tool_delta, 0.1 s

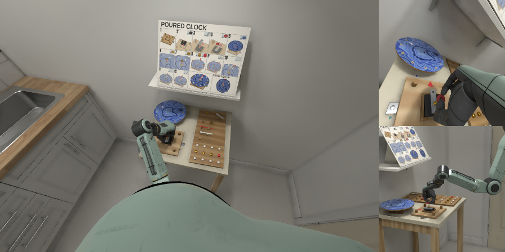R -135 754 499, 3 100 3, 68 -4 73, 7, tips 22 36 130, 24 70 131, 8 54 76, -13 51 67. Base. Head -17 53. Camera 822, 0 80 61, 100 0 0

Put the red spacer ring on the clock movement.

R500499514500500500493t500503498i500495498m500500500r500500500 B500500500 E500500
